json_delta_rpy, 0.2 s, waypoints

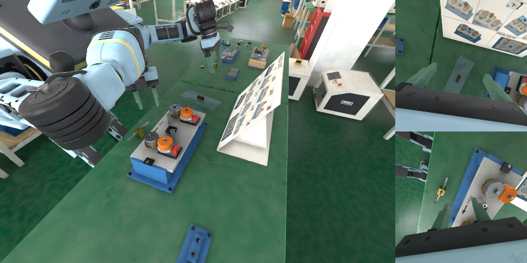R 333 -12 158, 14 -1 -99, 81 57 11, 48. L 480 321 197, 31 0 -95, 2 -100 0, 110. Base. Camera 683 -446 533, -25 68 -69, 93 36 2

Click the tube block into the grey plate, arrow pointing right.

{"right": {"position": {"x": -20.0, "y": -13.6, "z": -8.3}, "rotation": {"roll": -3.3, "pitch": 4.6, "yaw": 42.5}, "grip": 0.42}, "left": {"position": {"x": -0.2, "y": -0.6, "z": -0.3}, "rotation": {"roll": -0.2, "pitch": -0.1, "yaw": -0.3}}, "base": {"forward": 0.3, "left": 0.0, "turn_left": 0.0}}
